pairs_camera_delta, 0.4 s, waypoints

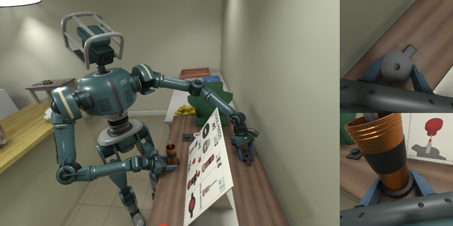R 15 273 891, 87 9 48, 40 42 -81, 67. L 411 230 861, 26 96 10, -93 28 -25, 63. Base. Camera 698, -13 -86 -50

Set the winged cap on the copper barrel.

R: position x=+0 y=+0 z=+0 grip=-11 | L: position x=-30 y=-119 z=-64 rotation rx=+2.0 ry=+2.6 rz=-0.5 grip=-6 | base forward=+0 left=+0 turn_left=+0.0
